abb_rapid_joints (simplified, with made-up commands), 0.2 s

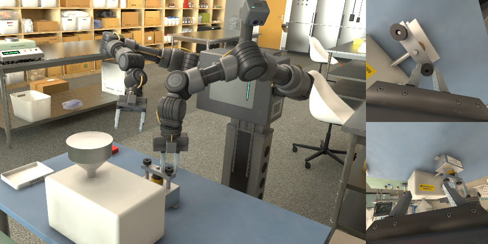R joints 111 50 -110 127 -43 -22 120, 560 -192 1043, 61 41 -68, -62 78 -8, 80. L joints 113 -6 -133 66 -55 39 -151, 620 49 975, 0 0 -100, -68 73 0, 29. Torso joints 716. Base. Camera 1436 659 1516, -77 -53 -34, -58 81 5
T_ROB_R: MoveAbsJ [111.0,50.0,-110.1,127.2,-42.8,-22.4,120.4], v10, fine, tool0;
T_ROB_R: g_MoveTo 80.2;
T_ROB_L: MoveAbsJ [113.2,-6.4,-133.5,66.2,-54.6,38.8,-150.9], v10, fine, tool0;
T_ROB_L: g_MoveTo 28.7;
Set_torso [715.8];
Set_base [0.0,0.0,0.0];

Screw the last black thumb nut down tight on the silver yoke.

T_ROB_R: MoveAbsJ [111.0,49.9,-110.1,127.1,-42.7,-22.3,120.4], v10, fine, tool0;
T_ROB_L: MoveAbsJ [115.9,-8.3,-140.9,68.6,-44.3,41.7,-172.2], v150, fine, tool0;
T_ROB_L: g_MoveTo 19.1;
